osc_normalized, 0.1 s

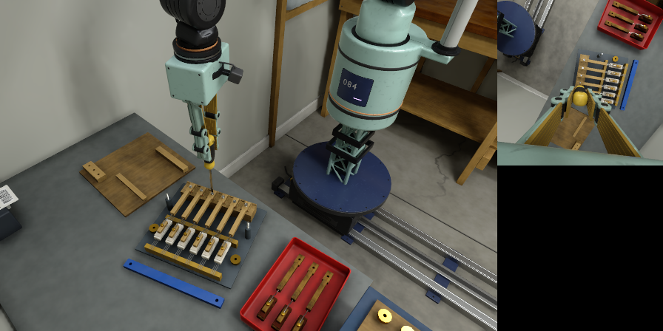R 817 -48 231, 0 0 -100, 93 36 0, 31. Base. Camera 1207 422 785, -53 -46 -72, -66 75 1

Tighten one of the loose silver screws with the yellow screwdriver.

[0.001, 0.000, -0.017, 0.000, 0.000, -0.027, 0.75, 0.000, 0.000, 0.000]
